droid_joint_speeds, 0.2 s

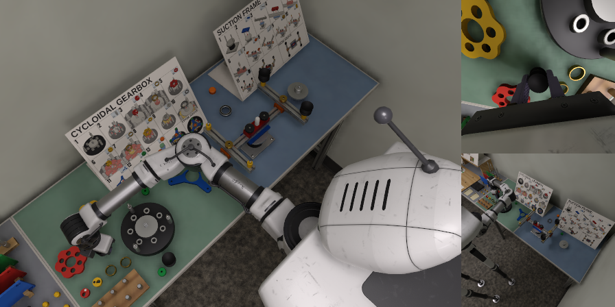R joints 1 94 -102 85 -85 78 -38, 679 376 33, 0 0 -100, -86 -51 0, 34. Torso joints 682. Base. Camera 215 292 1227, 31 -33 -89, -70 -71 1

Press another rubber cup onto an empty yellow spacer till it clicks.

[0.02, -0.01, 0.02, 0.01, 0.01, -0.02, -0.02, 0.78, 0.000, 0.000, 0.000, 0.00]
